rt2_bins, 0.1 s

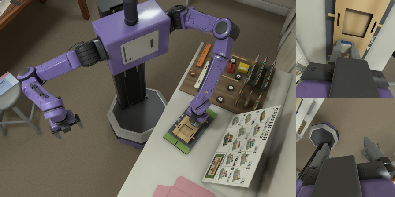R 330 -460 230, 0 0 -100, 0 -100 0, 94. L 504 110 53, 0 0 -100, -92 -39 0, 25. Base. Camera 900 -333 1298, -45 21 -87, 46 89 -3

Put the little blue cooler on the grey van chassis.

0 128 128 128 128 128 128 0 125 126 128 128 128 128 214 128 128 128
